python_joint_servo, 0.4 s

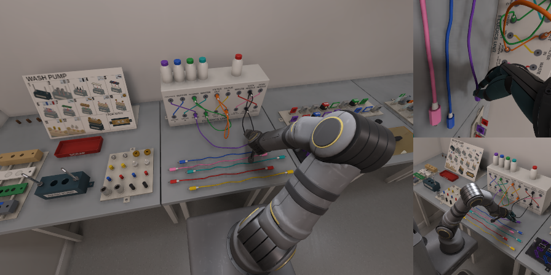R joints 63 28 45 133 25 -29 -99, 469 -170 46, 22 -65 -73, 92 39 -7, 0, tips 13 31 105, 13 46 106, 6 37 55. Torso joints 568. Base. Head -10 51. Camera 15 145 675, 62 -11 -78, -17 -98 0
arm.servo_j([1.106, 0.494, 0.790, 2.321, 0.438, -0.503, -1.729])
arm.gripper.move(0.000)
arm.move_thumb(0.013, 0.031, 0.105)
arm.move_index(0.013, 0.046, 0.106)
arm.move_middle(0.006, 0.037, 0.055)
torso.move(0.568)
base.move(0.000, 0.000, 0.000)
head.move(-0.174, 0.889)

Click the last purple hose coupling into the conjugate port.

arm.servo_j([1.870, 0.538, 1.474, 2.494, -0.149, -0.205, -1.332])
arm.move_thumb(0.013, 0.039, 0.103)
arm.move_index(0.015, 0.037, 0.103)
arm.move_middle(0.006, 0.037, 0.056)
